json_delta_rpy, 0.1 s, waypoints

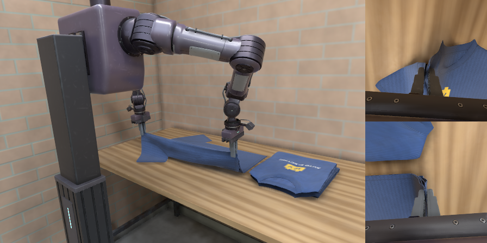R 440 -301 112, 8 0 -100, -100 -1 -8, 4. L 439 317 112, 8 0 -100, 100 1 8, 7. Base. Camera -470 -833 522, 72 65 -24, 66 -75 -5

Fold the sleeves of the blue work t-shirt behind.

{"right": {"position": {"x": 15.2, "y": 0.0, "z": 22.8}, "rotation": {"roll": -0.1, "pitch": -0.3, "yaw": 0.0}, "grip": 0.01}, "left": {"position": {"x": 14.8, "y": 1.0, "z": 23.1}, "rotation": {"roll": 0.0, "pitch": -0.1, "yaw": 0.0}}, "base": {"forward": -0.2, "left": 0.5, "turn_left": 0.0}}
